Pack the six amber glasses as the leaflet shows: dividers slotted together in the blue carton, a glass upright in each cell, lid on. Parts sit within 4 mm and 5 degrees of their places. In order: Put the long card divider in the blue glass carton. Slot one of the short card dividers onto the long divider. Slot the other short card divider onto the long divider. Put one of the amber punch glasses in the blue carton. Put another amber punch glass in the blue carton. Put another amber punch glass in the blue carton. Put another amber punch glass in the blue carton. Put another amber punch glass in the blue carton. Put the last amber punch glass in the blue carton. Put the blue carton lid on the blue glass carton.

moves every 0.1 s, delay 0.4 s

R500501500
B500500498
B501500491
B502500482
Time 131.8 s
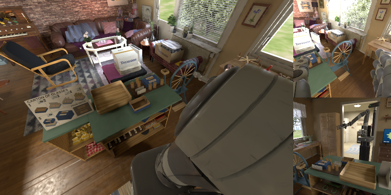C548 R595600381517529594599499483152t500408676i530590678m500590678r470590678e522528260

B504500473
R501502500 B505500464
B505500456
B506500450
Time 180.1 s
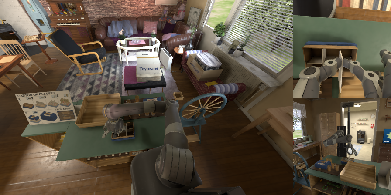C549 R442699333490600499402490486000t500488675i530599675m500508677r470595676e541656357

Re504479505
Re504478505
Re503478504
Re502479503
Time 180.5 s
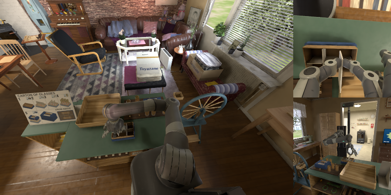C549 R442699333490600499401490486000t500488675i530599675m500508677r470595676e542651359

Re503477503
Re501477502
Re502476502
Re501479501
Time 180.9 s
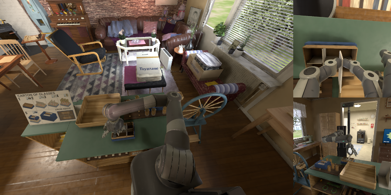C549 R442699333490600499401490486000t500488675i530599675m500508677r470595676e543639361

R500502498499500501500
R500504499500499502500
R501507499500499503500
R500506499500500503500
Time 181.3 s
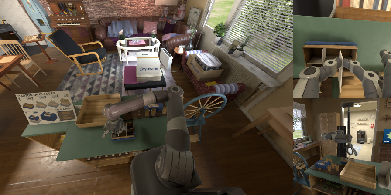C549 R442698333490600499401490486000t500488675i530599675m500508677r470595676e543623363

R500506499
R500506499
R500506499
R500506499
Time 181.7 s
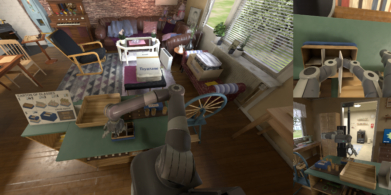C549 R442700333487599499402487485000t500488675i530599675m500508677r470595676e545626362

R500506499
R500506499
R500506498
R500506498
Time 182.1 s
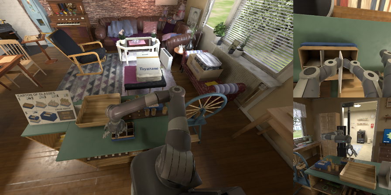C549 R442702333486599499402486485000t500488675i530599675m500508677r470595676e546629362

R500506499
R500506499
R500506499
R500506499
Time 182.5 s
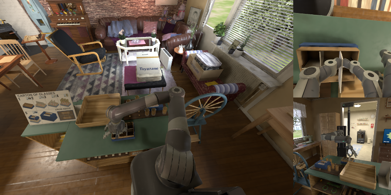C549 R442705333486599499402486485000t500488675i530599675m500508677r470595676e546630362

R500506499
R500506499
R500506499
R500506499
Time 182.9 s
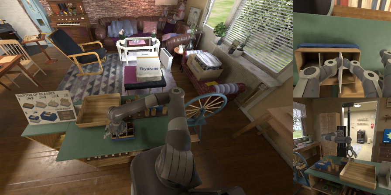C549 R442707333486599499402486485000t500488675i530599675m500508677r470595676e546632362

R500506499
R500506499
R500506499
R500506498e500512498
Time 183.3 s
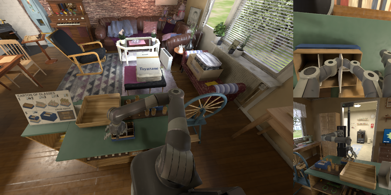C549 R442710333486599499402486485000t500488675i530599675m500508677r470595676e546633362

R500506498e500512498
R500506499e500507499
R500506499
R500506499
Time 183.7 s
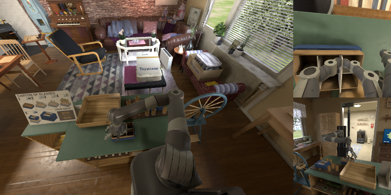C549 R442712333486599499402486485000t500488675i530599675m500508677r470595676e546635361

R500506499
R500505499
hold
hold
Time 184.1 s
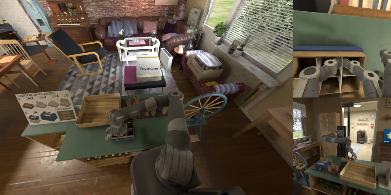C549 R442715333486599499402486485000t500488675i530599675m500508677r470595676e547638361

Rt500507497m500489495
Rt500501500m500499500
R500501498t500498500m500501500
Rt500497500m500502500
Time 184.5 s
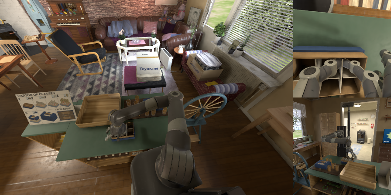C549 R442716333486599499402486485000t500488675i530599675m500508677r470595676e547639361

Rt500496500m500503500
R500501499t500495500i500507496m500506500r500508496
Ri500515491r500516491
Ri500516490r500517490
R500497499i500514490r500516490
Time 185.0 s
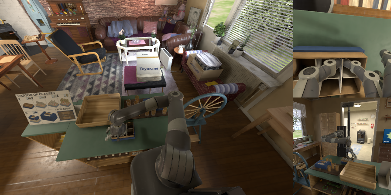C549 R442716333486599499402486485001t500486675i530599675m500510678r470595676e547639361

R500491498i500512491m500501500r500512492
R501484500t500491501i500509492m500509500r500510492e501492501
R501479504500501500500t500483501i500506495m500518500r500507494e503489501
R503478510499505500500t500477500m500523500e505486500
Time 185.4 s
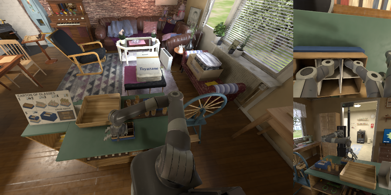C549 R442716333486599499402486485011t500482675i530611668m500516678r470608669e547639361

R506479517498510499500t500482500r500503498e508485499
R507483521498513499500
R507488521498516499500
R507492519497517499500
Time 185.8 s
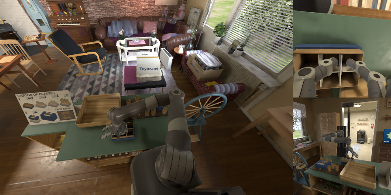C549 R443709334486599499402486486027t500474676i530623658m500524678r470622659e547634361

R507494519497517500500m500501500e509494498
R506495519497517500500e508497498
R506495519498517500500e507497498
R506497518498517500500e507498498
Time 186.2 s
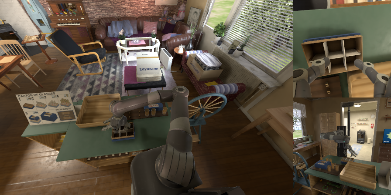C549 R445703343487599498401487506060t500457676i530625657m500541678r470625657e552627361

R507498518497518500500
R507497519497518501500
R507498519498517501500
R507499519498517501500e506500498
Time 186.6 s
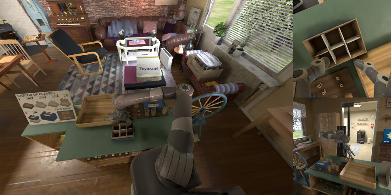C549 R448699352486599498406488532061t500457676i530625657m500541678r470625657e557622360

R507499519498517501500e506502498
R507499519498517501500e503503499
R507499519498517501500
R507499519498517502500
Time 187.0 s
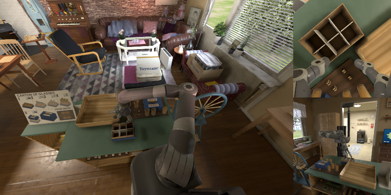C549 R451697361485599497419489557062t500457676i530625657m500541678r470625657e561618358

R506500519498517502500
R507500519499517502500
R507500518499517502500e505503498
R507500518499517503500e505505498
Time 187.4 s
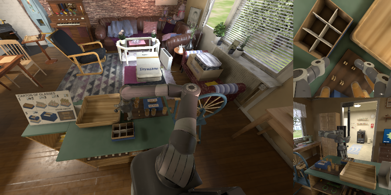C549 R454698370483599498437491577062t500457676i530625657m500541678r470625657e564619357

R506500518499518503500e503504499
R507500519499518502500
R507500518499517502500
R507500518499517503500
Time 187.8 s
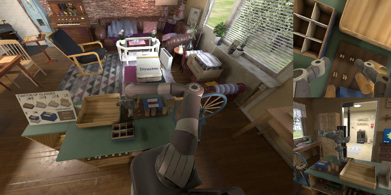C549 R457697379480598500461492592062t500457676i530625657m500541678r470625657e568617355

R507500519500517503500
R507500519500517503500e500503500
R506500518500517503500e499506501
R506500518500517503500
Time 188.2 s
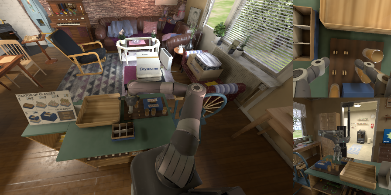C549 R460697388477597504488493599062t500457676i530625657m500541678r470625657e571616354

R507500518501517503500
R507500518501517503500
R507500518501518503500
R506501518501518503500e494501503
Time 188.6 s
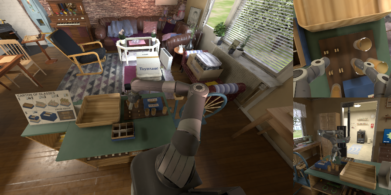C549 R463696398474596509515495599062t500457676i530625657m500541678r470625657e573615353

R506500518501517502500e495504503
R507500518501517502500e493502504
R507501519502517503500
R507502522502517503500
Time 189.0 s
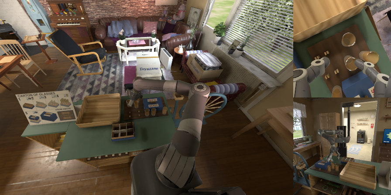C549 R466697408473595518545496589062t500457676i530625657m500541678r470625657e574613352

R508502527502516502500
R509504527502513501500
R509506525501508501500e489512507
R507506517e492517506
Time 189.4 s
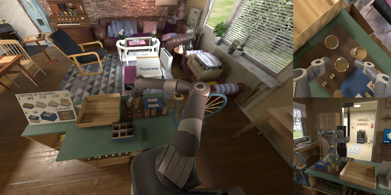C549 R469697417475593526567497574062t500457676i530625657m500541678r470625657e573611352

R503508507501501500500
R500507501
hold
hold
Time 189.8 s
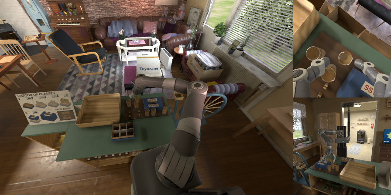C549 R473698428478593531578498562062t500457676i530625657m500541678r470625657e571612354

hold
R500506498
R499512497
R499514497
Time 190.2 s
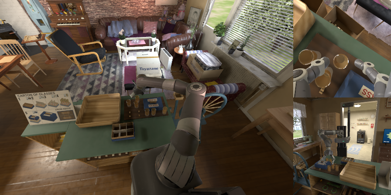C549 R474701431479592531579497562062t500457676i530625657m500541678r470625657e570614354

R499514498t500504500m500496500
R500511498t500503500r500499500
R500508499t500506499i500497502m500491499r500497503
Rt500501500i500500499m500499500r500501499
